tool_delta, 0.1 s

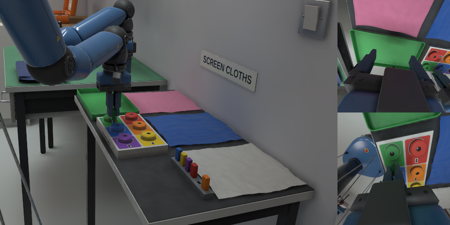R -144 403 1089, 0 100 0, 92 0 39, 11. L -147 342 1332, 0 100 0, 38 0 -93, 94. Base. Camera 472, 2 34 94, 100 -7 0

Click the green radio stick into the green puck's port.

R499502502500500500489 L500500500 B500500500
